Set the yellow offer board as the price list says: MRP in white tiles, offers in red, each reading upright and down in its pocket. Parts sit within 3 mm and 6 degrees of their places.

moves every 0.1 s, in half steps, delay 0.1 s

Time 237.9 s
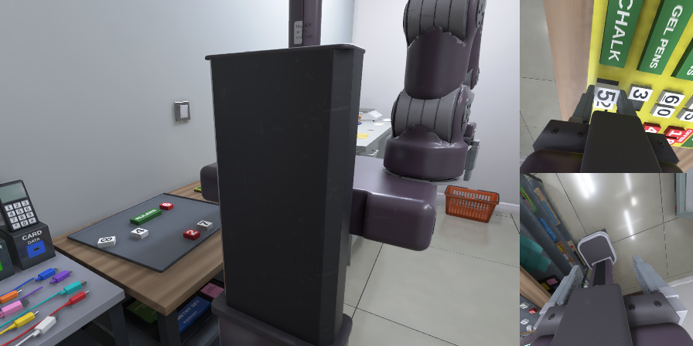C518 R614561426500600500572500431094e588446396 L516607545500600500418500557042e508497500

hold
hold
hold
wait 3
L501500498500498500500
L500504500
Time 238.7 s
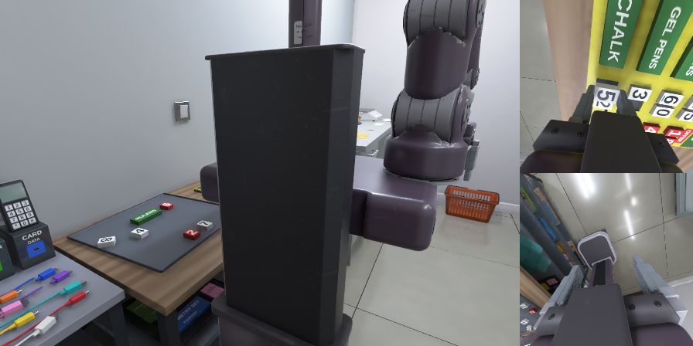C518 R614561425500600500572500431094e588446396 L516607545500600500418500557042e508497500

L501506503
L500508500
L501510498
L499510497
L499508497
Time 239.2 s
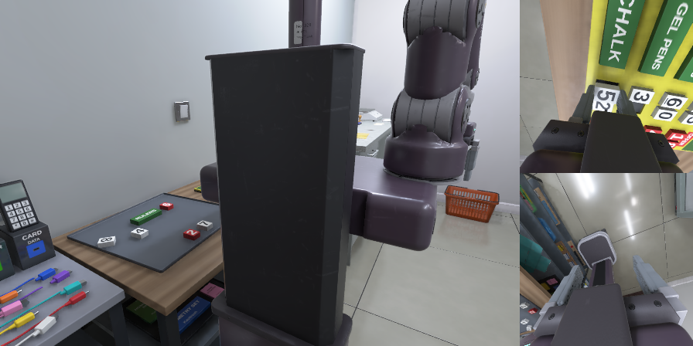C518 R614561426500600500572500431094e588446396 L516610545500600500418500557042e508500501

L499508497
L501510498
L501510498
L500508500
L498508499
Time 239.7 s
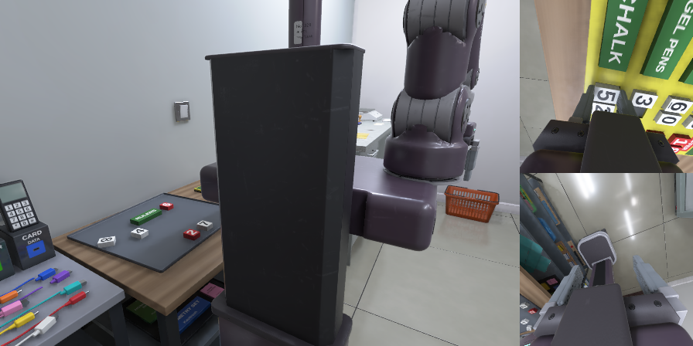C518 R614561426500600500572500431094e588446396 L516613545500600500418500557042e509502501

L499510497
L499498497
hold
hold
hold
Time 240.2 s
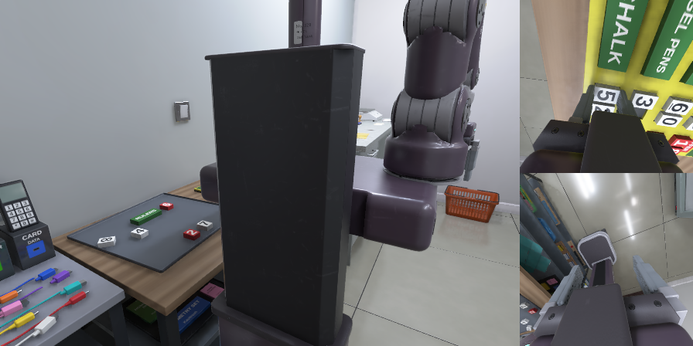C518 R614561426500600500572500431094e588446396 L516613545500600500418500557042e508502501

hold
hold
L501498498500500500511
hold
hold
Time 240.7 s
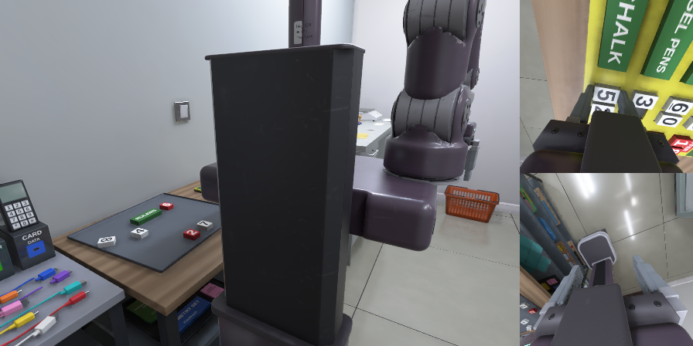C518 R614561426500600500572500431094e588446396 L516613545500600500418500557053e509503501

L499498497
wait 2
L497472497500504500500
L490446489501510498500
L463438469503524499500
L435444448500536500500
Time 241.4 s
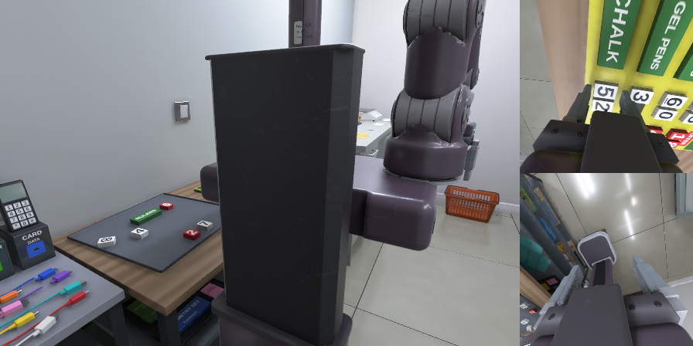C518 R615561426500600500572500431094e588446396 L514606544500600500421500562053e506493498

L416454433500542500500
L404466426500546500500
L401476422499546502500
L401480422497546501500
L399484421497548501500
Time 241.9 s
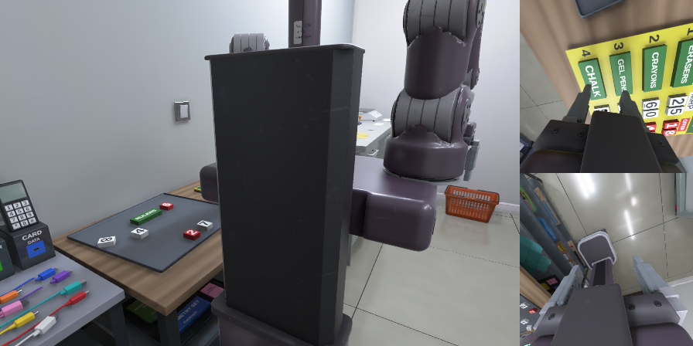C518 R614561425500600500572500431094e588446396 L491596525501600501452499588053e490478488

L398488419499548502500
L400490420499546502500
L400490420499546502500
L397492421498546504500
L398494419498548504500
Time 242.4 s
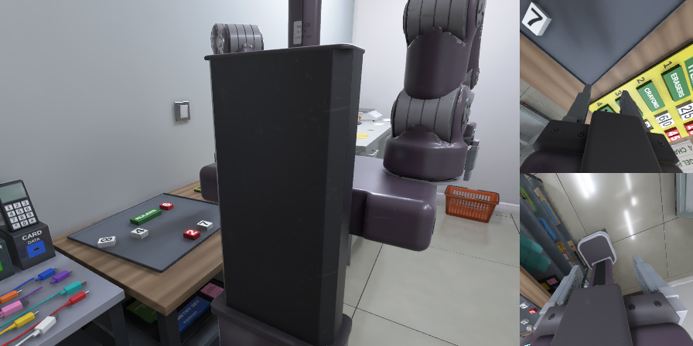C518 R614561425500600500572500431094e588446396 L463593504501600501494499600053e472472477

L400494420499548502500
L400496420497546501500
L400498420497546503500
L397498421498546504500
L397498421499546502500
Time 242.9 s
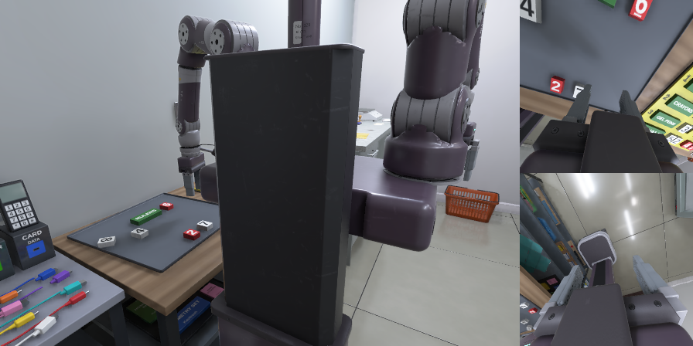C518 R614561425500600500572500431094e588446396 L436593482501600500538499593053e454471463

L400500420499548502500
L400502420498548504500
L400504420498546504500
L400508420497546501500
L399510421499546502500
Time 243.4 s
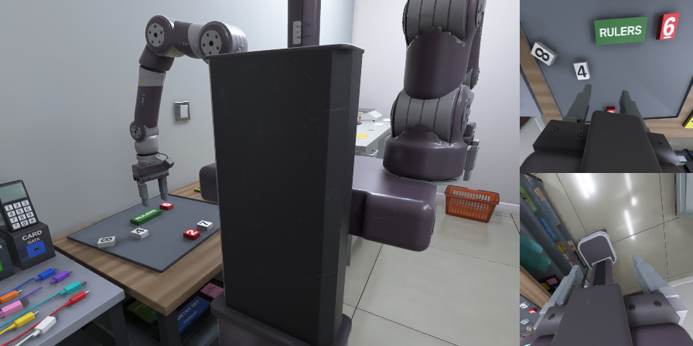C518 R614561425500600500572500431094e588446396 L409594461501600501573499568053e439476448

L399518421498548504500
L406526425498546504500
L428534440499536502500
L450538459498524504500
L475528478498512504500
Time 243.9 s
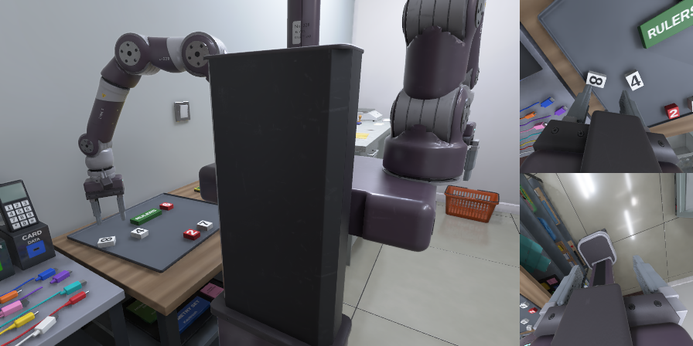C518 R614561425500600500572500431094e588446396 L386601443502600501594498535053e426489437

L492514492
hold
hold
hold
hold
